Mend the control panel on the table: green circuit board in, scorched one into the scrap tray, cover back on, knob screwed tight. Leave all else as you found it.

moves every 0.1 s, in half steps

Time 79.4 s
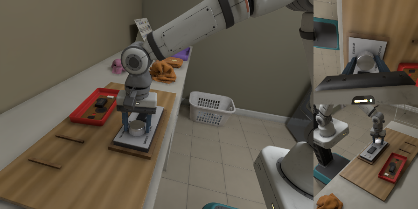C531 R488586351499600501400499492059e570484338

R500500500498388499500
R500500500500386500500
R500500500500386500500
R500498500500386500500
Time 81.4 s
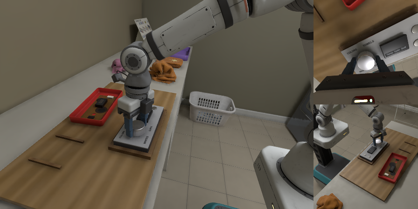C531 R488586351500600500550500587059e570484338

R501500498500458500500
hold
hold
hold
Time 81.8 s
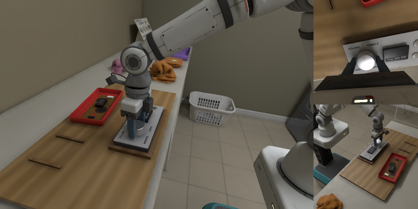C531 R488586351500600500533500594059e570484338

R500500500500528500460
R500500500500558500460
R500500500500586500460
R500500500500604500460
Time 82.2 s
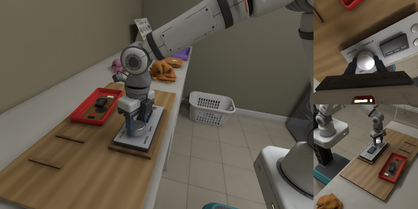C531 R488586351500600500565500576050e570484338

R500500500500612500490
R500498500500614500490
R500498500500614500490
R500498500500612500500
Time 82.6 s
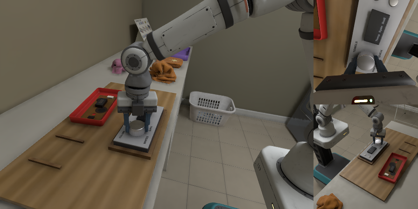C531 R488586351499600500600501503050e570484338

R500498500500612500500
R500498500500614500500
R500500500500614500500
R500500500500614500500
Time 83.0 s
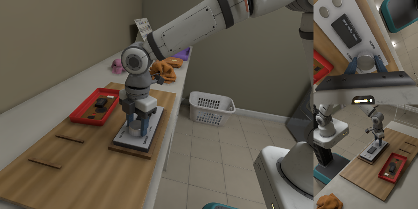C531 R488586351499600500570501429050e570484338

R500498500500614500500
R500498500500614500500
R500500500500614500500
R500500500500614500500
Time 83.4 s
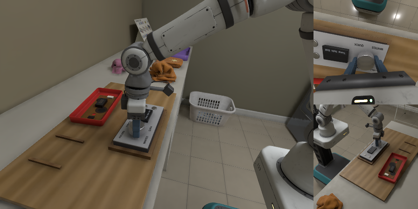C531 R488586351499600501494501400050e570484338

R500498500500612500500
R500498500500612500500
R500500500500614500500
R500500500500614500500
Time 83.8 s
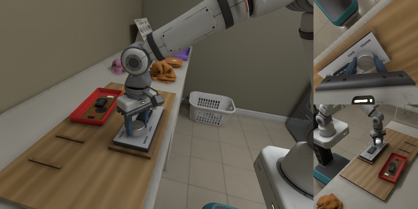C531 R488586351499600501422500437050e570484338

R500498500500614500500
R500498500500614500500
R500500500500614500500
R503500500499614502500
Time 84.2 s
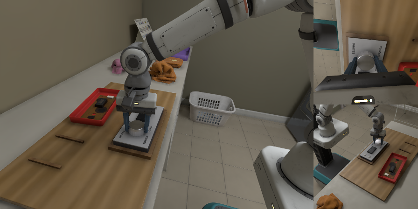C531 R488586351499600501401499515050e569484338

R503500500499614502500
R500500500500614500500
R500500500500614500500
R500498500499610502500
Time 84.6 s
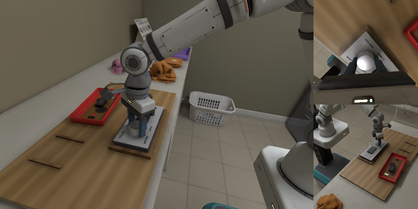C531 R488586351500600501445499583050e569484338

R500498500500594500500
R500498500500568500510
R500498500500514500509
R500498500499460502500
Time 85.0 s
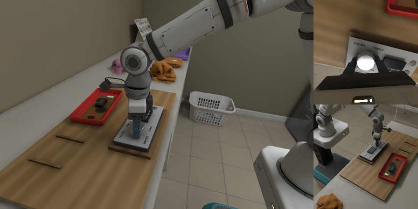C531 R488586351500600501487499599060e569484338

R500500500500418500500
R500500500500396500500
R500500500500388500500
R500500500500388500500
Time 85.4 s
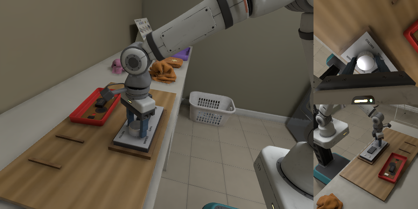C531 R488586351500600500427499568059e569484338

R500500500500386500500
R500500500500386500500
R502500501500386500500
R502500501500386500500
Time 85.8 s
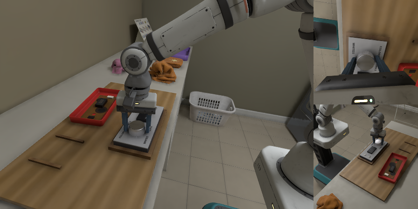C531 R488586351499600501400500492059e570484338

R500498500500388500500
R500498500500388500500
R501500498500386500500
R501500498500386500500
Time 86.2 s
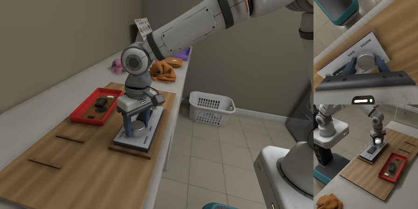C531 R488586351499600501439500421059e570484338

R500500500500386500500
R500500500500386500500
R500500500500386500500
R500500500500388500500
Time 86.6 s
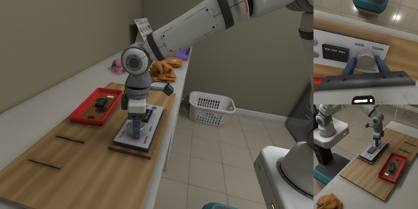C531 R488586351499600500518501402059e570484338

R500498500500388500500
R500498500500386500500
R500500500500386500500
R502500501502386501500
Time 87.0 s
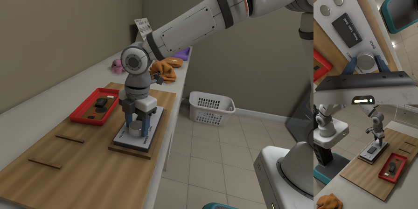C531 R488586351499600500584501446059e570484338

R502500501502386501500
R500498500500386500500
R500500500500388500500
R500500500500388500500
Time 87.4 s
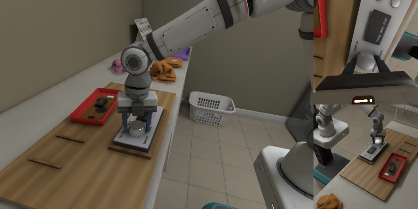C531 R488586351499600500596501526059e570484338

R501500498500386500500
R500500500500388500500
R500500500500404500500
R500498500500426500500
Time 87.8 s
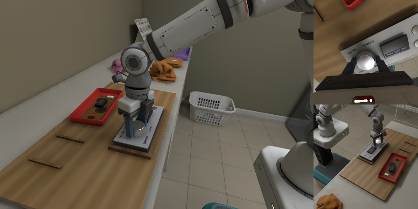C531 R488586351499600500556500583059e570484338

R500498500500458500500
R500500500
hold
hold
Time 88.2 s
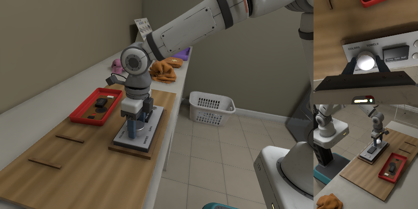C531 R488586351500600501533500594059e569484338

R500500500500528500460
R500500500500558500460
R500500500500586500460
R500498500500604500460
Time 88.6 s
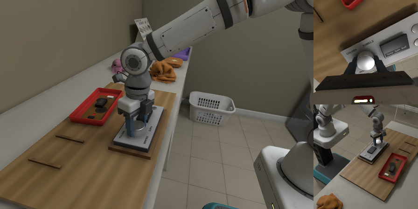C531 R488586351500600500565500576051e569484338

R500498500500612500490
R500498500500614500490
R500498500500614500490
R500498500500614500500
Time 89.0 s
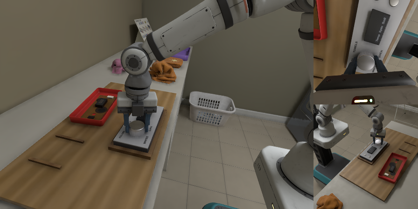C531 R488586351499600500600501503050e570484338

R500498500500614500500
R500498500500614500500
R500498500500612500500
R501498498500612500500
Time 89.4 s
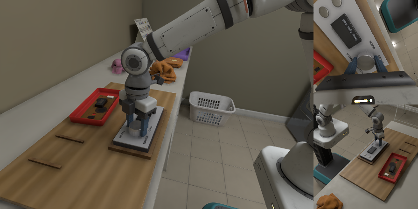C531 R488586351499600500570501429050e570484338

R501498498500614500500
R501498498500614500500
R501498498500614500500
R500498500500614500500
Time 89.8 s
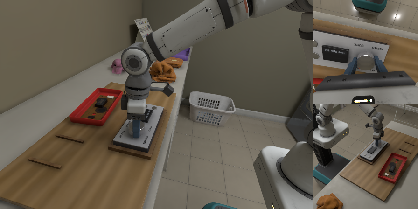C531 R488587351499600501494501400050e570484338

R500498500500614500500
R500498500500614500500
R500498500500614500500
R500498500500612500500
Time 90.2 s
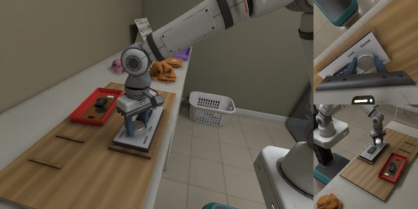C531 R488587351499600501422500437050e569484338

R500498500500612500500
R502498501500614500500
R502498501500614500500
R500498500500614500500
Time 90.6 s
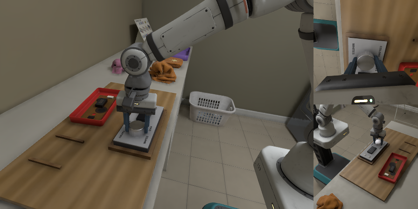C531 R488587351499600501401499515050e569484338

R501500498500614500500
R501500498500614500500
R501498498500614500500
R500498500500610500500
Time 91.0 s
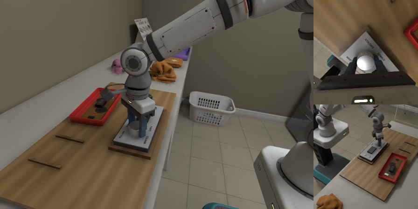C531 R488587351500600501436499577050e569485338

R500498500500594500500
R500498500500570500510
R500498500500516500509
R500498500500460500500
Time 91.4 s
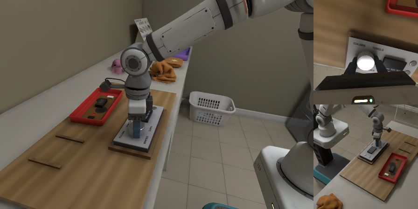C531 R488587351500600501491499600050e569485338

R500498500500418500500
R502500501500398500500
R502500501500390500500
R500500500500388500500
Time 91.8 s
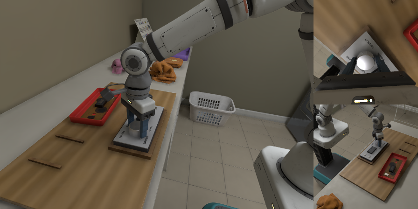C531 R488587351499600501428499569059e569484338

R500500500500388500500
R501500498500388500500
R501500498500388500500
R500500500500388500500
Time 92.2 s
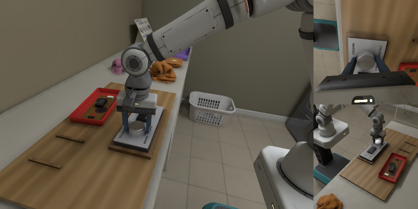C531 R488587351499600501400499494059e570484338

R500500500500388500500
R500498500500390500500
R500498500500390500500
R500500500500388500500
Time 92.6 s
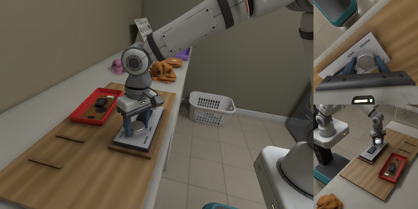C531 R488586351499600501436500424059e570484338

R502500501500388500500
R502500501501388498500
R500500500501388498500
R500500500500388500500
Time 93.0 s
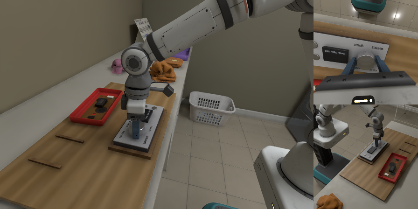C531 R488587351500600501512501401059e569485338

R500498500500388500500
R500498500500388500500
R500500500500388500500
R500500500500388500500
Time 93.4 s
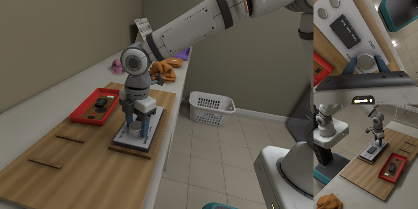C531 R488587351499600501575501433059e569484338

R500500500500388500500
R501500498500388500500
R500500500500388500500
R500498500500390500500
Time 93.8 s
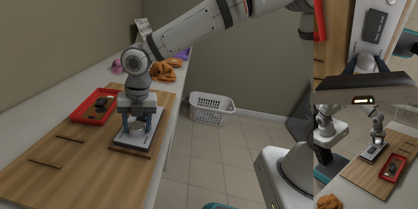C531 R488587351500600501598500519059e569485338

R500500500500390500500
R500500500500392500500
R500500500500406500500
R500498500500426500500
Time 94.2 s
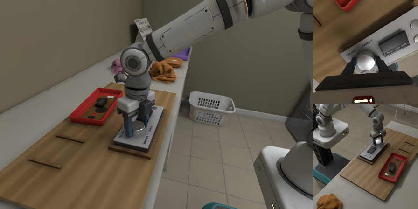C531 R488587351500600501558500582059e569485338

R500500500499458502500
hold
R502500501500498500500
hold
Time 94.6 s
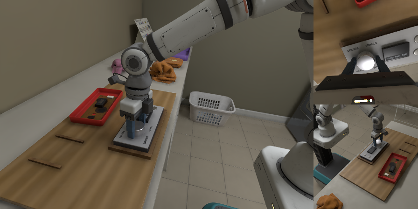C531 R488587351499600501541500591059e569484338

R501498498500506500492
R501498498500528500500
R500500500500554500500
R500500500500582500492
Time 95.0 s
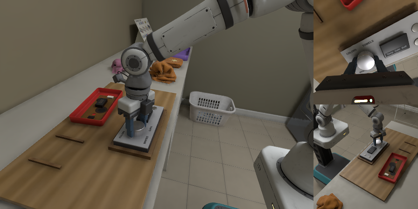C531 R488587351499600501564500577050e570484338

R500500500500602500500
R500500500500610500500
R500500500500612500500
R500500500500612500492
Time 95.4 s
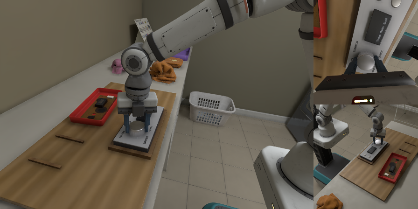C531 R488587351499600501600501507050e570484338

R500500500500612500500
R500500500500612500500
R500500500500612500500
R500500500500612500500
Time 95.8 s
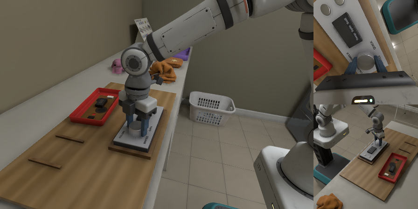C531 R488587351499600501573501432050e569484338

R500500500500612500500
R500500500500612500500
R500500500500612500500
R500500500500612500500
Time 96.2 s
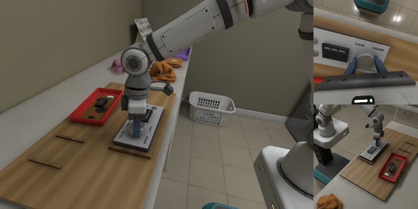C531 R488587351499600501500501400050e569484338

R500500500500612500500
R500500500500612500500
R500500500500612500500
R500500500500612500500
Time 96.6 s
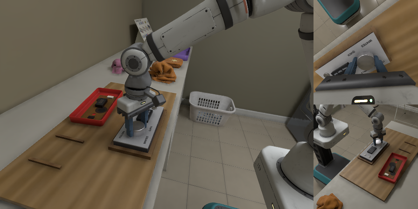C531 R488587351500600501427500432050e569485338

R500500500500612500500
R500500500500612500500
R500500500500612500500
R500500500500612500500
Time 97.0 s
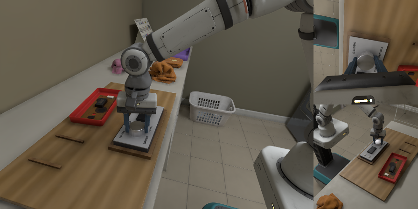C531 R488587351500600501400499507050e569485338

R500500500500612500500
R500500500500612500500
R500500500500612500500
R500500500500602500500
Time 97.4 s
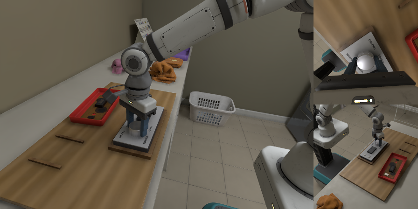C531 R488587351499600501431499573051e569485338

R501500498500588500500
R500500500500574500500
R501500498500566500500
R502500501500558500500
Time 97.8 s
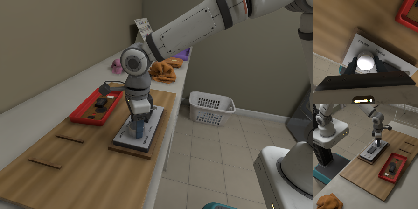C531 R488587351499600501470499595051e569485338

R503500500500552500500
R501500498500544500500
R500500500500536500500
R500500500500524500500
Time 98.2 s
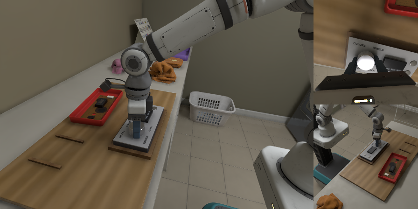C531 R488587351499600501493499600050e569485338

hold
hold
R500500500500506500521
hold
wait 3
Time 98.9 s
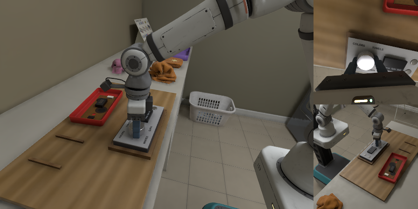C531 R488587351499600501495499600054e569485338

hold
hold
hold
R501498498
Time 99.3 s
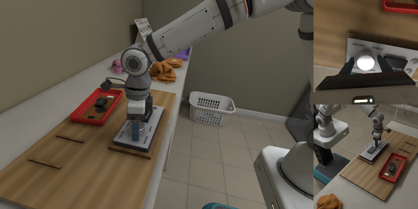C531 R488587351499600501497499600071e569485338

R501488498
R500474500
R502454501
R504440501500500503500
